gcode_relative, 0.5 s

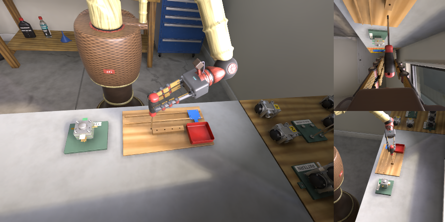R 603 231 205, 32 -89 -32, 94 34 0, 32. Camera 952 172 601, -61 17 -77, 12 98 13

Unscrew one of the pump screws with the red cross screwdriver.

G91 G1 X1.0 Y-0.2 Z-8.3 A0.2 B0.5 C0.0 S19.7
